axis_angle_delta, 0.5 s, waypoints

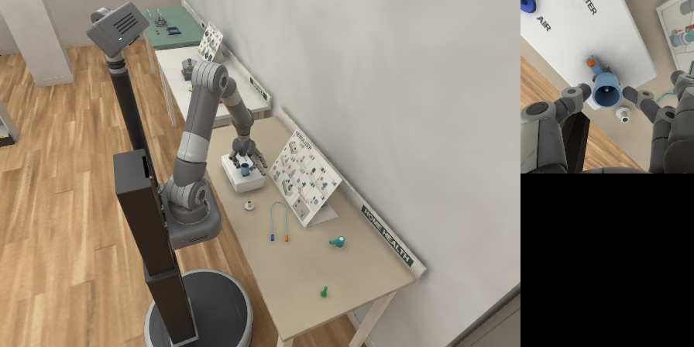R 388 323 136, 2 -2 -100, 82 -58 3, 47, tips 0 -37 175, 30 99 174, 0 34 178, -30 104 172. Base. Camera 0 -812 1169, 29 69 -67, 93 -36 3

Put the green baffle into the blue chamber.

position: 0.0 -0.4 1.8; gripper: 4.6; thumb: 0.0 -0.2 0.1; index: 0.0 2.6 -1.7; middle: 0.0 0.2 0.0; ring: 0.0 2.0 -1.5
base: 0.0 0.0 0.1
